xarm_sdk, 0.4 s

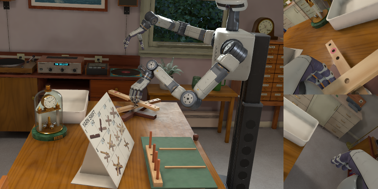R 625 -245 363, 0 0 -100, 100 0 0, 96, tips 15 -12 123, 21 106 124, 4 106 125, -13 107 122, -28 104 102. L 585 86 106, 3 -3 -100, -75 -67 0, 27, tips 15 -23 124, 22 -65 126, 4 -65 125, -12 -64 122, -27 -62 109. Base. Camera 509 1983 747, 2 -95 -30, -100 -4 5
right.set_servo_cartesian([625.4, -245.3, 363.3, 180.0, 0.0, 90.0])
right.set_gripper_position(850)
right.move_thumb(15.0, -12.0, 123.1)
right.move_index(21.1, 105.6, 124.2)
right.move_middle(4.0, 106.3, 125.3)
right.move_ring(-12.5, 106.7, 121.6)
right.move_little(-28.1, 104.4, 102.2)
left.set_servo_cartesian([585.4, 86.0, 106.2, -179.9, -2.2, -48.3])
left.set_gripper_position(241)
left.move_thumb(15.5, -23.3, 124.3)
left.move_index(21.6, -65.4, 125.7)
left.move_middle(4.3, -65.4, 125.1)
left.move_ring(-12.2, -64.1, 121.7)
left.move_little(-27.3, -62.2, 109.5)
base.move(0.0, 0.0, 0.0)

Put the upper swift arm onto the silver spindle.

right.set_servo_cartesian([625.7, -246.0, 363.0, 180.0, 0.0, 90.0])
left.set_servo_cartesian([578.9, 79.9, 103.8, -179.4, -2.7, -49.3])
left.set_gripper_position(108)
left.move_thumb(15.8, -46.3, 117.4)
left.move_index(20.7, -50.7, 120.8)
left.move_middle(3.7, -60.6, 123.0)
left.move_ring(-11.9, -60.3, 120.7)
base.move(0.0, -0.1, 0.0)
